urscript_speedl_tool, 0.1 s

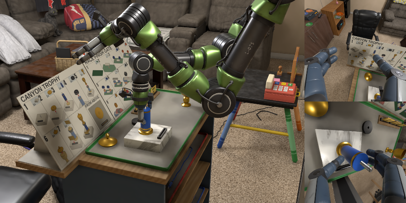R -34 687 1409, 11 86 50, 17 -51 84, 53, tips 0 -35 145, 12 35 147, -12 35 147. L -220 386 1239, -80 58 17, 20 0 98, 87, tips 0 53 146, 12 -51 147, -12 -52 147. Base. Camera 1614, 0 41 91, 100 1 0

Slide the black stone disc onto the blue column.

speedl(in_tool([-0.006, -0.001, 0.001, 0.00, 1.07, -1.83]), a=5) # right
rq_move(145) # right
set_thumb([0.000, 0.000, 0.000]) # right
set_index([0.000, 0.000, 0.000]) # right
set_middle([0.000, 0.000, 0.000]) # right
speedl(in_tool([0.000, 0.000, 0.000, 0.00, 0.00, 0.00]), a=5) # left
rq_move(78) # left
set_thumb([0.000, 0.000, 0.000]) # left
set_index([0.000, 0.000, 0.000]) # left
set_middle([0.000, 0.000, 0.000]) # left
set_base([0.000, 0.000, 0.00])
